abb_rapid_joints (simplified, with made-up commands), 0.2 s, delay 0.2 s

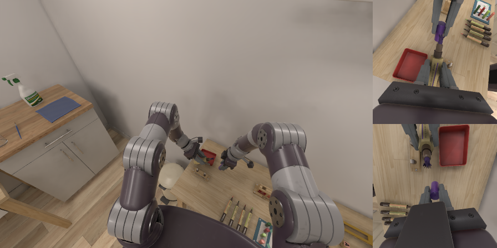R joints -16 42 25 87 32 25 -104, 461 -25 90, 0 23 -97, 100 1 0, 23. L joints 8 51 27 84 66 50 24, 461 88 85, 0 -71 -71, -100 -1 1, 27. Torso joints 808. Base. Camera 19 28 845, 64 23 -73, 34 -94 0
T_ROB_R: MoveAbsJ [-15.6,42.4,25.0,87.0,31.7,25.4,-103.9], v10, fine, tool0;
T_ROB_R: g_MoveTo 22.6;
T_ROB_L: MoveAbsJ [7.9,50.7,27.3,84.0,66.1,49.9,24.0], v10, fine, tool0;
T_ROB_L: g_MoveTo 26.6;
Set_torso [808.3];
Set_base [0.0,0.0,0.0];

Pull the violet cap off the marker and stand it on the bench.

T_ROB_R: MoveAbsJ [-20.6,51.2,19.8,85.0,2.4,23.3,-72.4], v200, fine, tool0;
T_ROB_R: g_MoveTo 0.0;
T_ROB_L: g_MoveTo 0.0;
Set_base [0.1,0.0,0.0];
